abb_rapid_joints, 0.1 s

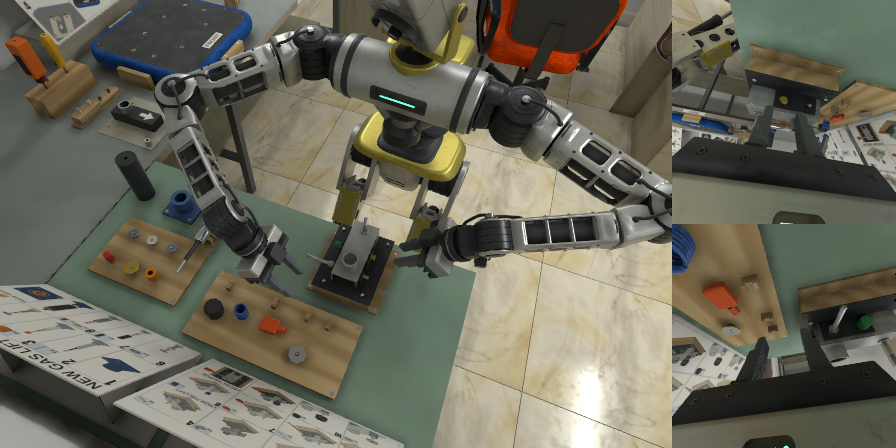R joints 83 42 -96 97 -69 55 -52, 446 -67 861, -6 58 -81, -99 -11 0, 46. L joints 74 76 -91 138 -84 43 -33, 295 119 885, 5 -68 -74, 100 8 0, 30. Torso joints 359. Base. Camera 766 188 1665, -51 -25 -83, -45 89 1
T_ROB_R: MoveAbsJ [82.8,42.4,-95.6,96.7,-68.9,55.5,-51.8], vmax, fine, tool0;
T_ROB_R: g_MoveTo 45.5;
T_ROB_L: MoveAbsJ [73.6,75.6,-91.3,137.8,-83.7,43.3,-32.8], vmax, fine, tool0;
T_ROB_L: g_MoveTo 30.4;
Set_torso [359.2];
Set_base [0.0,0.0,0.0];

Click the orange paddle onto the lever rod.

T_ROB_R: MoveAbsJ [81.7,35.1,-96.5,80.1,-67.3,60.1,-61.3], vmax, fine, tool0;
T_ROB_L: MoveAbsJ [73.4,75.5,-91.5,137.7,-83.9,43.1,-32.9], vmax, fine, tool0;
Set_torso [361.1];
Set_base [-0.2,0.0,0.0];
